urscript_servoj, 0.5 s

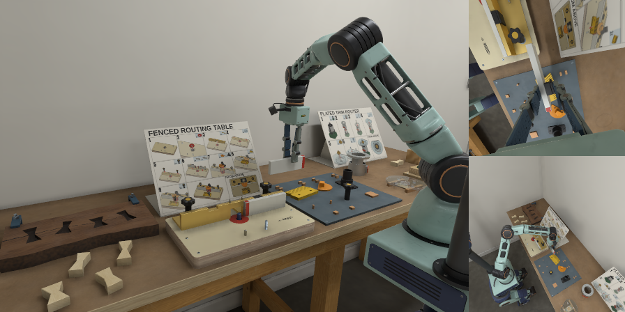R joints -43 38 -61 91 34 71 66, 545 15 163, 1 -1 -100, 100 0 1, 31. Torso joints 284. Base. Camera -291 760 474, 82 -50 -28, -51 -86 2
servoj([-0.7533, 0.6585, -1.0661, 1.5883, 0.5976, 1.2398, 1.1580])
rq_move(198)
set_torso([0.284])
set_base([0.000, 0.000, 0.0000])

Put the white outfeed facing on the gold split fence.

servoj([-1.0320, 0.6369, -1.0899, 1.6322, 0.5915, 1.2349, 1.4024])
rq_move(255)
